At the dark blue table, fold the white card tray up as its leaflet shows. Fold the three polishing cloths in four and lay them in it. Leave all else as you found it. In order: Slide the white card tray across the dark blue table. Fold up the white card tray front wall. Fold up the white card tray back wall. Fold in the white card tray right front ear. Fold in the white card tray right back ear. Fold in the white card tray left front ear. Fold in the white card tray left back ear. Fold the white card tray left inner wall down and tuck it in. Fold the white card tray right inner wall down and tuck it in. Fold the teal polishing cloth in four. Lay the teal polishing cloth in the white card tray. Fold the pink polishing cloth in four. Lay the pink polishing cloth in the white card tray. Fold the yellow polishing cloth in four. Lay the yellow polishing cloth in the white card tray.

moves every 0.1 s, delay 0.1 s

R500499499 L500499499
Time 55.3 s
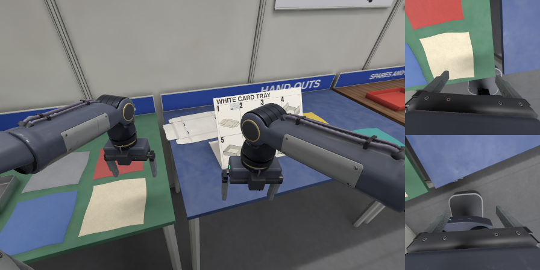C537 R529608325500600500600500499110e573538261 L447615350500600500600500499110e425541276

R506499498
R515498497
R524497496
R530496496
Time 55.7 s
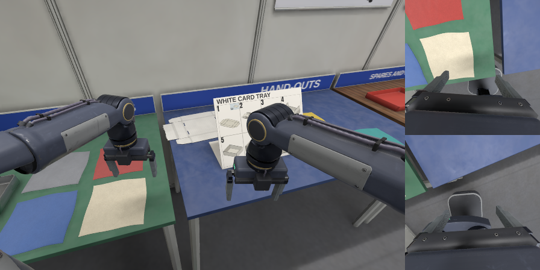C537 R533608324500600500600500499110e574538259 L447615350500600500600500499110e425541276

R535496495
R538495495
R541495494
R542495494
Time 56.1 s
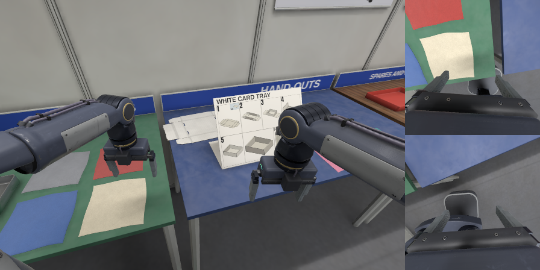C537 R548606322500600500600500499110e577539251 L447615350500600500600500499110e425541276

R544495494
R545494494
R542494494
R541494494
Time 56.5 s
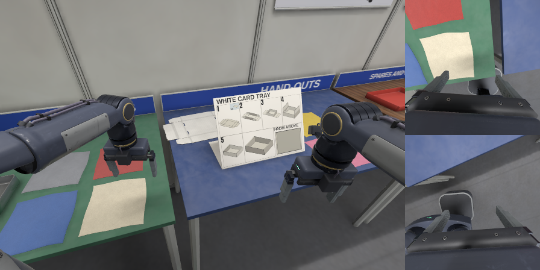C537 R567604320500600500600500499110e579540244 L447615350500600500600500499110e425541276

R538495495
R535496495
R531496496
R526497496
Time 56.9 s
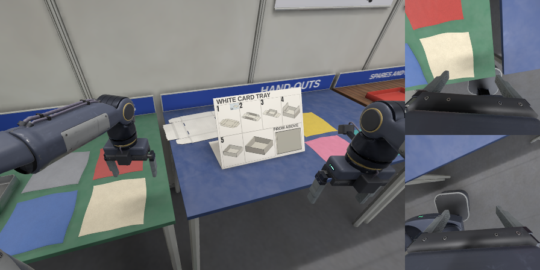C537 R583602318500600500600500499110e579540240 L447615351500600500600500499110e425541276

R518498497
hold
R501499499
R499499499
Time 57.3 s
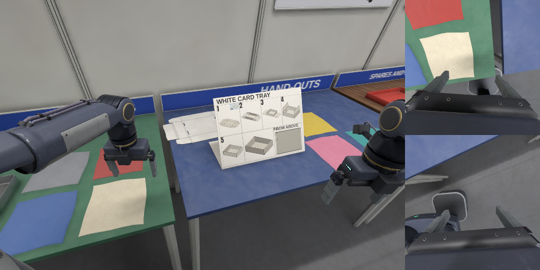C537 R589602317500600500600500499110e578540240 L447615351500600500600500499110e425541276

hold
hold
hold
R499499498
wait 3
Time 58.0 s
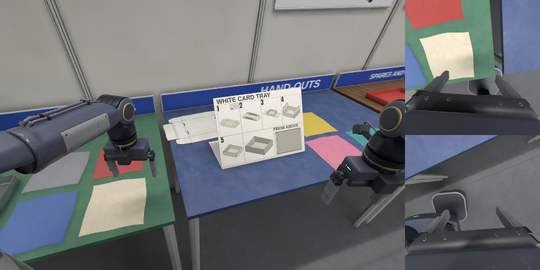C537 R589601317500600500600500499110e578540240 L447615351500600500600500499110e425541276

R500497499 L500497499
R500491499e501492500 L500491499e500492500
R499483499e501483500 L500484499e500483500
R499476499e500478500 L500477499e500478500
R500472499e500479500 L499473499e500478499
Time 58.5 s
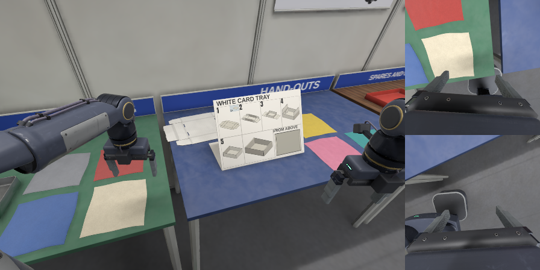C537 R589601317500600500600500499110e579540239 L447614350500600500600500499110e425541276

R500475499e500479500 L500474499e500479500
R500479499e500479501 L500478499e500480500
R499480500e500479501 L500480499e500479501
R499479499e500479500 L500480499e500479501
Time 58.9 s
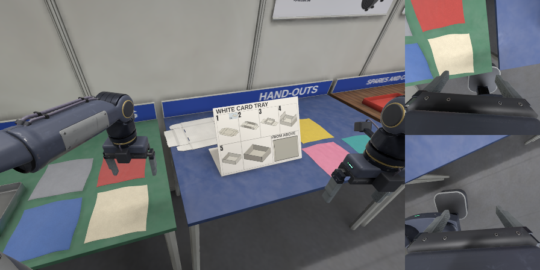C537 R589600317500600500600500499110e579540239 L447613350500600500600500499110e425541276

R500478499e500478500 L500478499e500479500
R500480499e500479500 L499480499e500479500
R500485499e500479500 L499485499e500480501
R500492499e499486500 Le500487501
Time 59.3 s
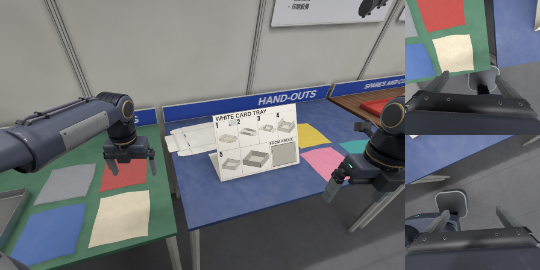C537 R589600317500600500600500499110e579540240 L447613350500600500600500499110e425541276

hold
hold
L500498499
hold
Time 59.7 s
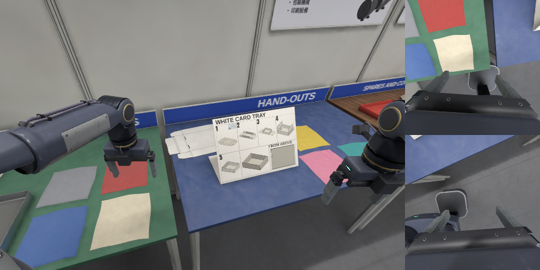C537 R589602317500600500600500499110e578540240 L447615350500600500600500499110e425541276

hold
B502496502
B507489505
B512481509
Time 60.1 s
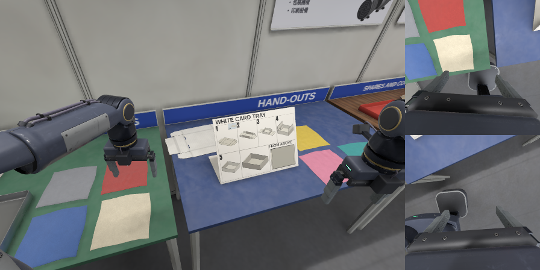C537 R589601317500600500600500499110e579540240 L447615351500600500600500499110e426541277

B517473513
B522466516
B527460519
R501500500 B530454521
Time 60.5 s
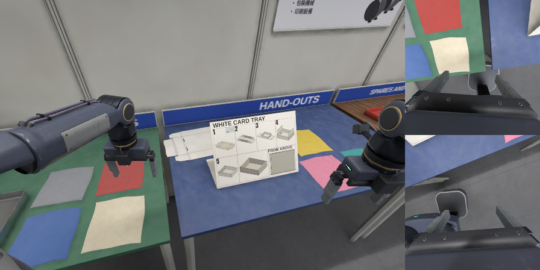C537 R589601317500600500600500499110e579540240 L447615351500600500600500499110e426541277

B533449524
B535446526
B537444527
B539442528
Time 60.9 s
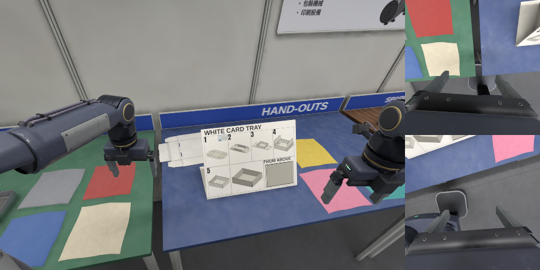C537 R589601317500600500600500499110e578540240 L447615351500600500600500499110e425541277

B539441528
B537444526
B535446526
B533450524
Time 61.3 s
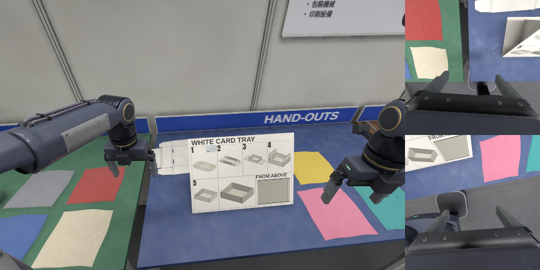C537 R589602317500600500600500499110e578540240 L447615351500600500600500499110e425541276

B530455521
B526460519
B522465517
B517473513
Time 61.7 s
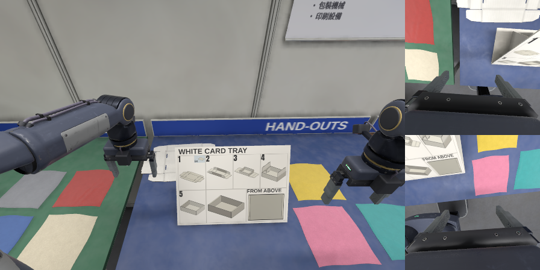C537 R589601317500600500600500499110e578540239 L447615350500600500600500499110e425541276

B512482508
B507490505
hold
hold
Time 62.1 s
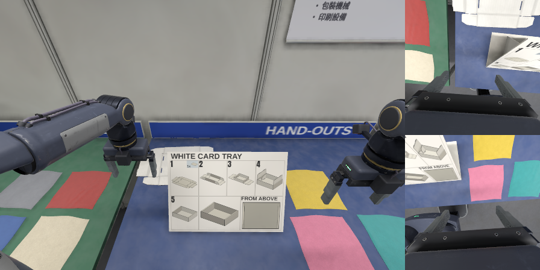C537 R589602317500600500600500499110e578540239 L446615350500600500600500499110e424541276

hold
hold
hold
hold
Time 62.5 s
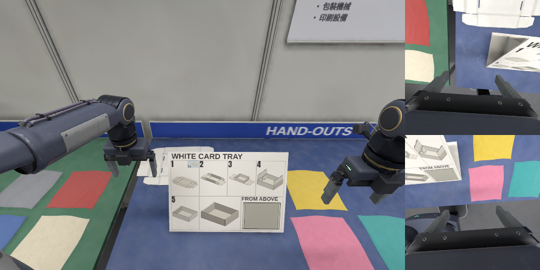C537 R589601317500600500600500499110e578540240 L447615350500600500600500499110e425541276

hold
L498502506501503500500
L496506513503506499495
L494508517504509499500
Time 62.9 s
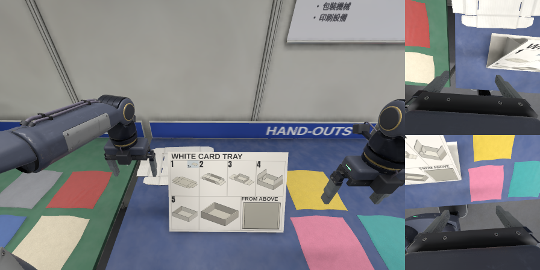C537 R589601317500600500600500499110e578540240 L446616353500600501600500496110e425541277

L493508519504510499491
L493509522504511498500
L492511524505511498496
L491512526505512498500
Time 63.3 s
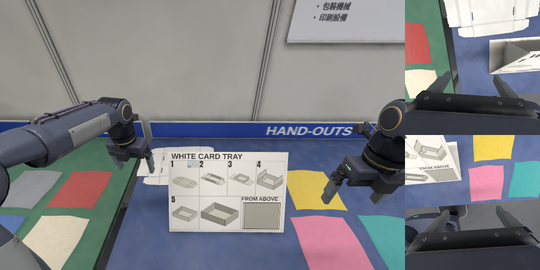C537 R589601317500600500600500499110e578540240 L443620362503600506598498481097e425543282

L491512527506514498495
L491512529506515498500
L491513531506515499495
L492515532507515498500
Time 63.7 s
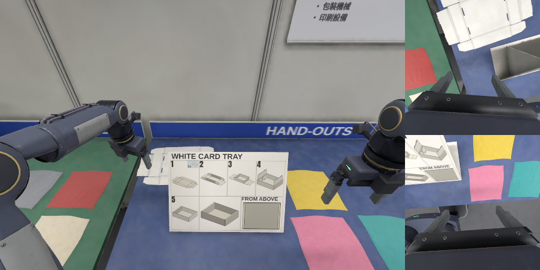C537 R589601317500600500600500499110e578540240 L440625374508599513592498461087e423548290

L494516532507515498496
L500518531507516497500
L509521531506516496496
L519524529505515496500
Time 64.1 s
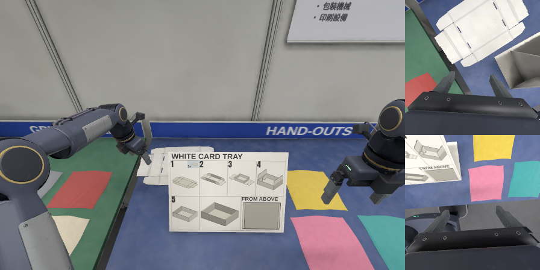C537 R589601317500600500600500499110e578540239 L439633388516597519580499440079e421555300

L526527528505514496497
L529528527505514495500
L529527526505513495496
L527525524505512496500
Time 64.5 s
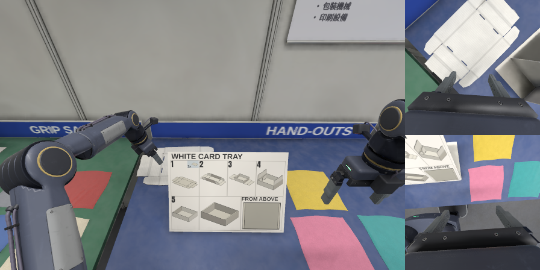C537 R589601317500600500600500499110e578540239 L450645400526594521565498424072e421567312

L527525522505512496500
L524526518504510496500
L520526513502507497500
L517525509502505498500
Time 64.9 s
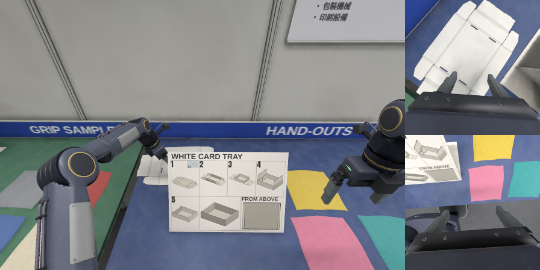C537 R589601317500600500600500499110e578540239 L461656409535591521552500415072e424580322

L515524505502503499497
L511523502501501500497
L509520500500500500497
L505512499
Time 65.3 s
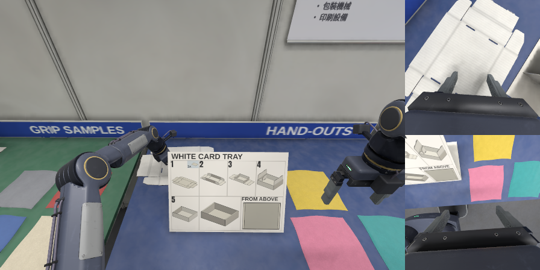C537 R589601317500600500600500499110e578540239 L467667412537591520549500413069e427588327

hold
hold
hold
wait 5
L500498498
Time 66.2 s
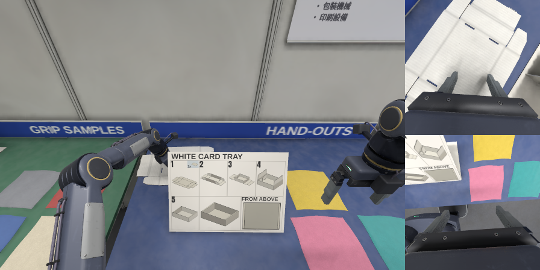C537 R589601317500600500600500499110e578540239 L468669411537591521549500413069e428589328

hold
L499499499
hold
hold
L500501499
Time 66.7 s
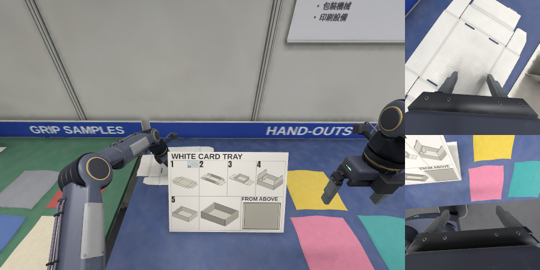C537 R589601317500600500600500499110e578540239 L468669411537591521549500413069e428589327

L500503499
L500504499
L500504499
L500504499
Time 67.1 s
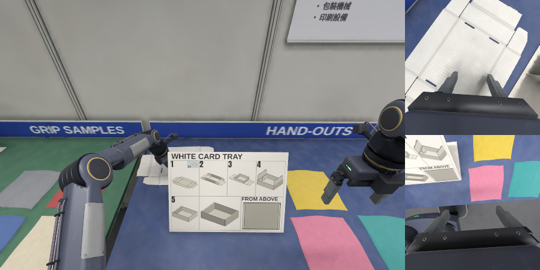C537 R589601317500600500600500499110e578540239 L468670411537591521549500413069e428590328

L499503499
L499503499
L500503499
L500504499
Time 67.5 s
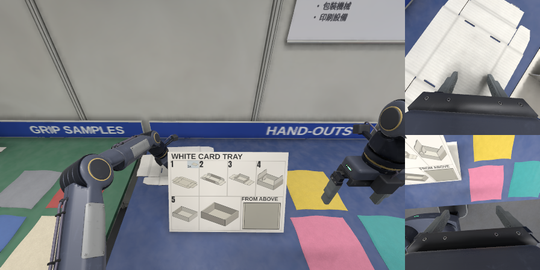C537 R589601317500600500600500499110e578540239 L468672411537591521549500413069e428591328

L500504499
L500504500
L500504500
L500503499
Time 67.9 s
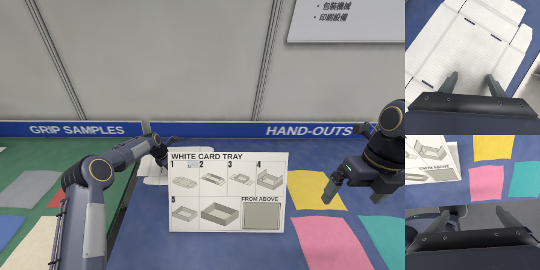C537 R589601317500600500600500499110e578540239 L468674411537591521549500413069e428592328

L500499499
hold
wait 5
L498500499
L497501498500498501500
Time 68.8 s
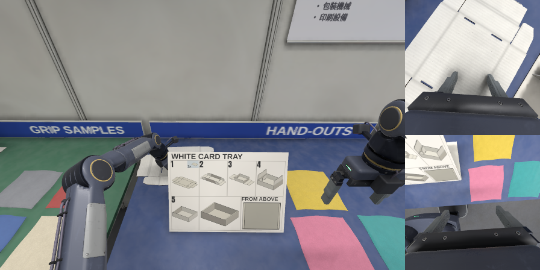C537 R589601317500600500600500499110e578540239 L468675411537591521549500413069e428592329

L496503498499495502500
L496503497499494502500
L494503497498493502500
L493503497498492502500
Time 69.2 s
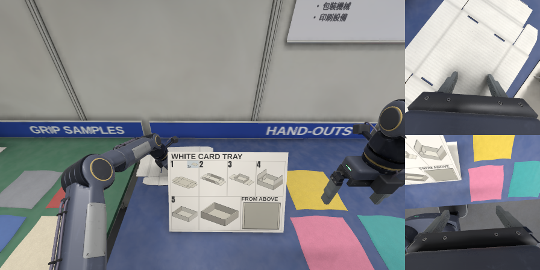C537 R589601317500600500600500499110e578540239 L467675411534591522555500416069e428591328

L493504497498492502500
L493503496498491503500
L492503496497491503500
L492503496497491503500
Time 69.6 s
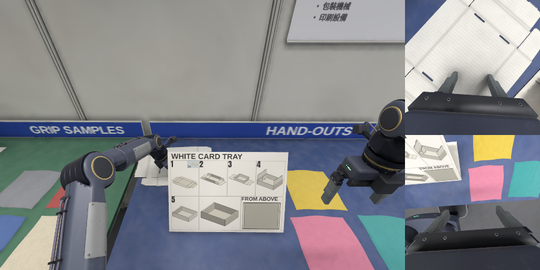C537 R589601317500600500600500499110e578540239 L464675411528593524564501424069e430588328

L492503496497490502500
L493503495497490502500
L493503495497491502500
L493503495497491502500
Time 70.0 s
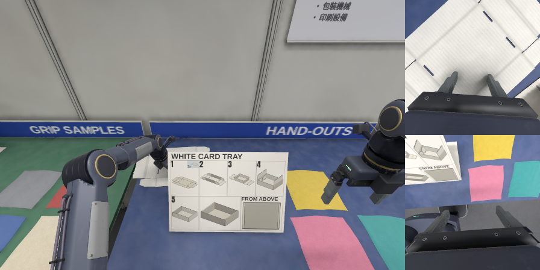C537 R589601317500600500600500499110e578540239 L462675410522595524574500433069e432585327

L493503496497491502500
L494503496497491502500
L495502496497492502500
L495502496497492501500
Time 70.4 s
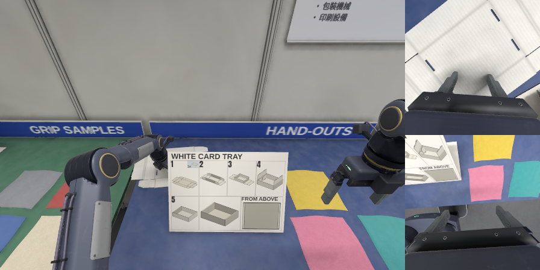C537 R589601317500600500600500499110e578540239 L460675409516596524582500442069e435584327

L495502496498493501500
L496502496498494501500
hold
hold
